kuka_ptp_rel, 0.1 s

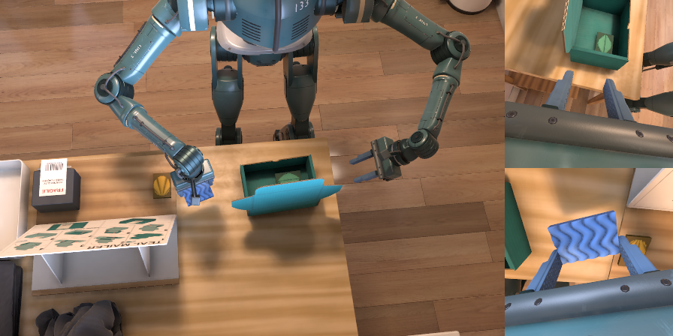R joints 49 47 -56 101 64 -96 26, 455 -248 867, 0 0 -100, 31 -95 0, 80. L joints 45 60 -53 96 110 -67 -67, 458 215 918, 4 -71 -70, -100 -5 0, 45. Torso joints 412. Base. Camera 965 -155 2323, -36 5 -93, 8 100 2

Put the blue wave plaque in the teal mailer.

R: PTP_REL {A1 0.23, A2 -3.50, A3 -0.54, A4 0.01, A5 -1.33, A6 -1.08, A7 5.38}
R: GRIP(74.9)
